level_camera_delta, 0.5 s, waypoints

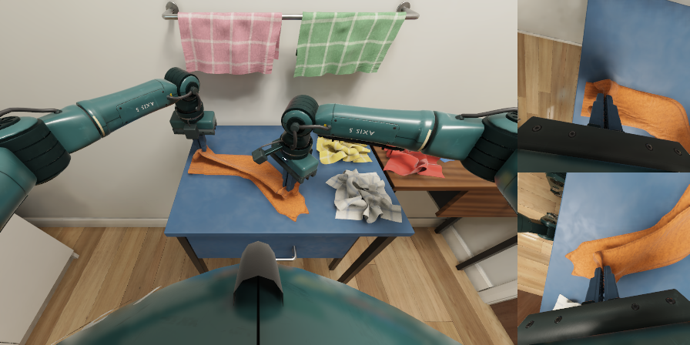R 78 439 352, -1 100 0, -57 0 82, 4. L -175 438 498, 0 100 10, 100 0 -3, 3. Base. Head 0 48. Camera 666, 0 74 67, 100 0 0

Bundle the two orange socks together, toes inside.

R501533474499502500503 L497533475489502500502 B500500500 E500500
